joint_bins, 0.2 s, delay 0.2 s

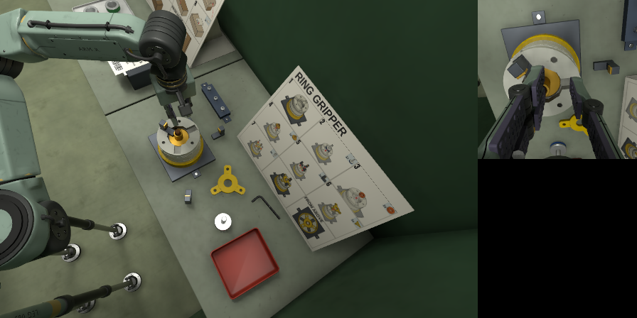R joints -85 112 69 111 -118 -100 -122, 604 162 164, 1 0 -100, 100 -1 1, 28. Torso joints 613. Base. Camera 537 -190 760, 24 27 -93, 90 -42 11

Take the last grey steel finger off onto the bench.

120 122 126 139 130 129 88 59 128 128 128 128
